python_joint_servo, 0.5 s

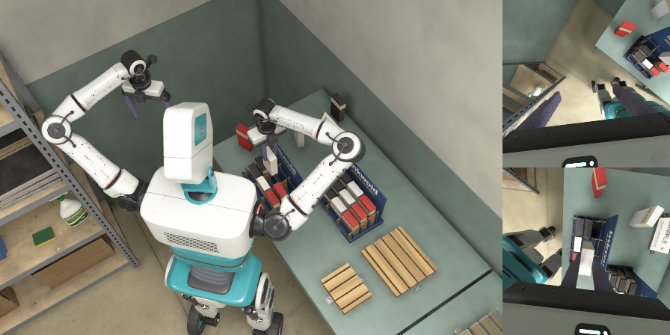R joints 127 36 -107 115 -61 84 29, 370 -129 251, 0 0 -100, 69 -73 1, 27. L joints -10 138 40 102 -38 98 -143, 346 269 412, 0 0 -100, 0 -100 0, 128. Torso joints 404. Base. Camera -558 -428 1716, 50 20 -84, 25 -96 -8
right.servo_j([2.215, 0.629, -1.864, 2.000, -1.064, 1.470, 0.509])
right.gripper.move(0.027)
left.servo_j([-0.168, 2.410, 0.697, 1.773, -0.667, 1.713, -2.489])
left.gripper.move(0.128)
torso.move(0.404)
base.move(0.000, 0.000, 0.000)

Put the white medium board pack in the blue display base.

right.servo_j([2.174, 0.630, -1.903, 2.042, -1.120, 1.404, 0.533])
right.gripper.move(0.000)
left.servo_j([-0.168, 2.410, 0.697, 1.772, -0.667, 1.713, -2.489])
base.move(0.000, 0.000, -0.001)
